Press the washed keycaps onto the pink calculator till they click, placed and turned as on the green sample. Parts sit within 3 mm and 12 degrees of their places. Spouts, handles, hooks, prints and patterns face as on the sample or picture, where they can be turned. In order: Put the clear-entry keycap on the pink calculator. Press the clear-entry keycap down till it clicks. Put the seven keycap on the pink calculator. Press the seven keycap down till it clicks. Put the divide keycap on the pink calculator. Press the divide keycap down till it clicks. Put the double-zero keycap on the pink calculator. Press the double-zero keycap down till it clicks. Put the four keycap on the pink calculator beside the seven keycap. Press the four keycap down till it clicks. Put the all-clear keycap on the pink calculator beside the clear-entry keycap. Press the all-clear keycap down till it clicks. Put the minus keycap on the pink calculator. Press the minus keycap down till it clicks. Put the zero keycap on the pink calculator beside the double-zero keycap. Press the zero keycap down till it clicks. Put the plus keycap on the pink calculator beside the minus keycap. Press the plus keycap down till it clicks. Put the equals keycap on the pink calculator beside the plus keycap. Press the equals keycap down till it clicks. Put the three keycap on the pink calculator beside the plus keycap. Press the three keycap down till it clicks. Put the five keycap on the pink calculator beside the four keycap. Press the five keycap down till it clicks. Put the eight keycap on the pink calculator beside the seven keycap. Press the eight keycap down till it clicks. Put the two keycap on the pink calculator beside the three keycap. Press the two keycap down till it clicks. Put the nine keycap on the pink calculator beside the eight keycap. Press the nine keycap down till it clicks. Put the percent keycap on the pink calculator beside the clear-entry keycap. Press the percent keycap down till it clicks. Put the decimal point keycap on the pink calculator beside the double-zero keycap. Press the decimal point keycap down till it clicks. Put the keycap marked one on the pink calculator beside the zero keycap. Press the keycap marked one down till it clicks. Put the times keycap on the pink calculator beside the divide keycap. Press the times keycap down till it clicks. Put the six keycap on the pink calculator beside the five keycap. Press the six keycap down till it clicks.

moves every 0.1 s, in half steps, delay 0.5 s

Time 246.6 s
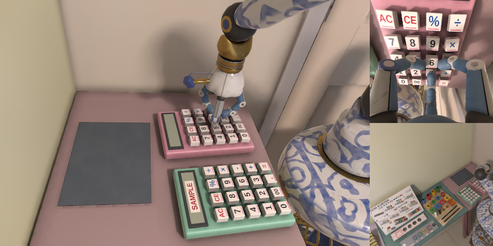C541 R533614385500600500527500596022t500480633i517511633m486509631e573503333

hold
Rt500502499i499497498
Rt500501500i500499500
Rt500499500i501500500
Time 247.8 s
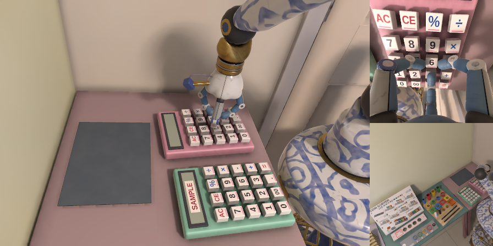C541 R533615385500600500527500596024t500479633i518511633m485509631e572503334

R488500497t500505500i495497499m504497500
Rt500504500i495497500m504497500
Rt500504500
Rt500501498i497498498m503498498
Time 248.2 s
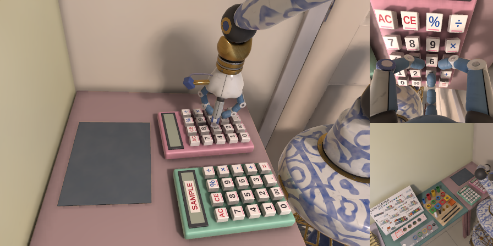C541 R533614385500600500527500596026t500478633i518511633m483510632e573503334

Rt500502500i498499500m502499500
Rt500505500i495497500m505498500
Rt500504501i496498501
Rt500505500i495497500m505498500
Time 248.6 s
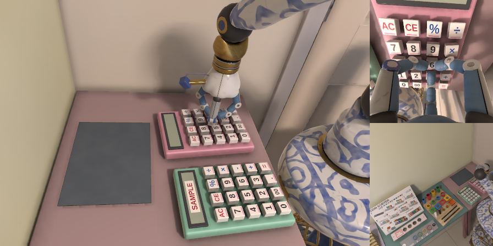C541 R531614385500600500527500596013t500485633i513507633m488507633e572503333

Rt500505500m504498500
Rt500503498i496498497m504498497
R500504500t500503497i495497496m505497496
R500508500t500503497m505497496
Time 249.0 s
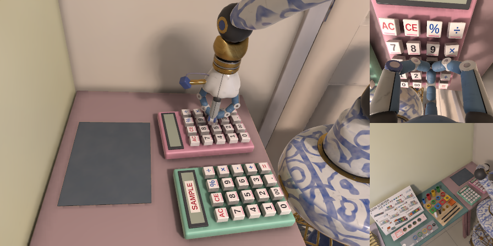C541 R531614385500600500527500596003t500490633i508505633m492505633e572503333

R498508501m505497497
R500508500
R500512500
R498512501
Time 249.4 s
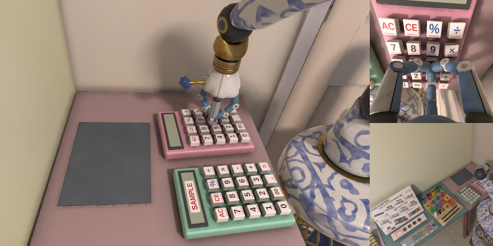C541 R531614385500600500527500596000t500492633i507504634m493504634e572503333

R497512500t500504499i493497497m506497497
Rt500507497i490496494m510495494
Rt500508496i488495493m511494493
hold
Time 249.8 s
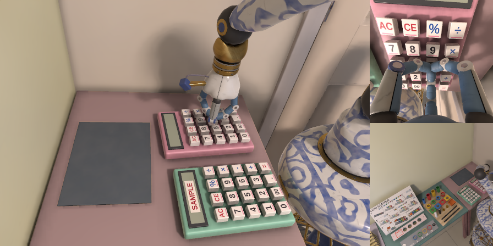C541 R531615385500600500527500596000t500493632i507503633m493503633e571504333

R500508500
R500494500
R499474498t500507496i489495493
R500452497t500499498i497499496m503499496
R503440490t500485501i511507500m489507500
R504438482t500476501i521513500m479512500
R507440473t500477502i521513502m479512502e549486479
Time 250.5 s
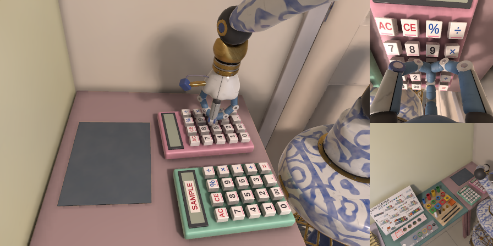C541 R531615385500600500527500596000t500494632i506503633m493503633e571504333

R512444459i514509501
R515450445t500495500
R516458437
R518464433
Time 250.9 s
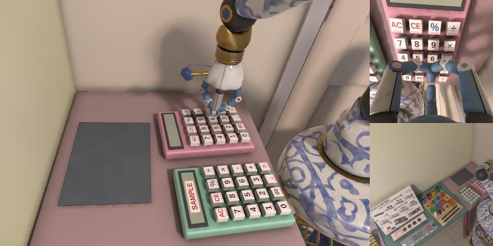C541 R531606384499600500527500596002t500490632i508504632m492504632e578500333

R518472433
R518478436
R515484442
R513488449
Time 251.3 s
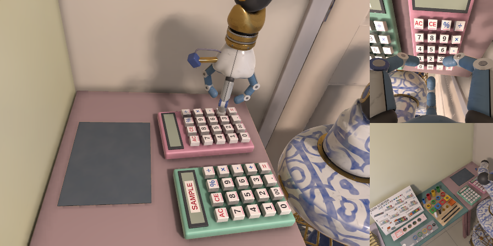C541 R533594375499600500527500596048t500467634i528516634m472516634e590497327

R510494463
R508498474
R504498485
hold
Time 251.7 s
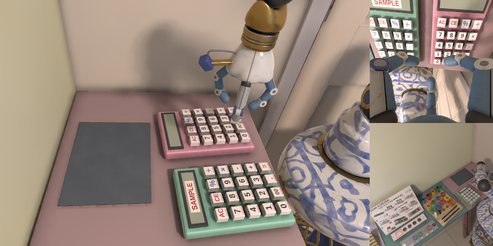C541 R537587361499600501527500596050t500467634i528517634m472516634e602499318

R498500501
hold
hold
hold
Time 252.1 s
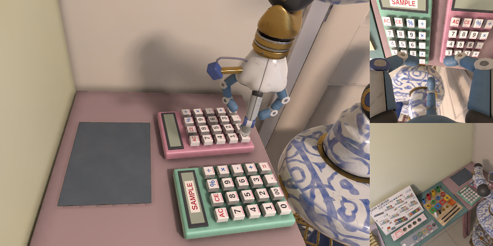C541 R540586352499600500527500596050t500467634i528517634m472516634e608502312

hold
hold
hold
hold
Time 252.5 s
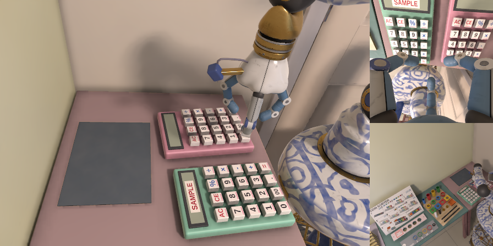C541 R540585351500600500527500596050t500467634i528517634m472516634e608502312

hold
hold
hold
hold
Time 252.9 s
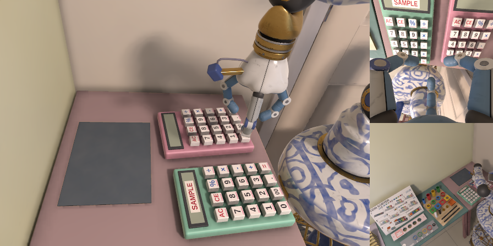C541 R540585351500600500527500596050t500467634i528517634m472516634e608502312

hold
hold
hold
hold
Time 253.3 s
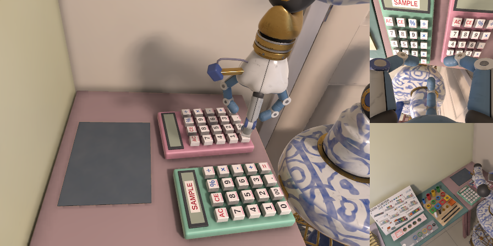C541 R540585351500600500527500596050t500467634i528517634m472516634e608502312

done
